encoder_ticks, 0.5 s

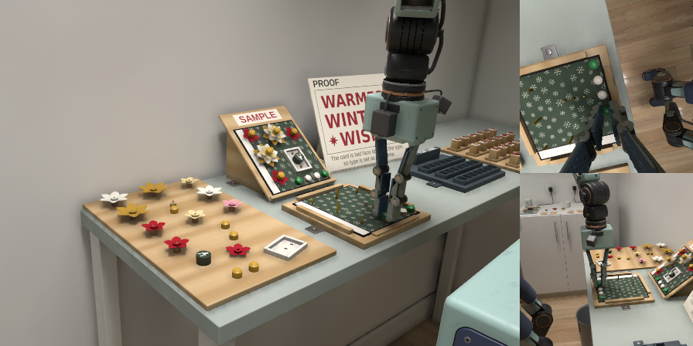R joints 21 39 -20 114 24 31 36, 384 -268 44, 0 0 -100, -100 6 0, 12. Torso joints 372. Base. Camera 1 422 363, 66 -67 -34, -70 -71 4
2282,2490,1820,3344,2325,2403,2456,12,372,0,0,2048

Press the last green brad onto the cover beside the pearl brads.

2288,2503,1828,3342,2332,2393,2451,0,372,0,0,2048
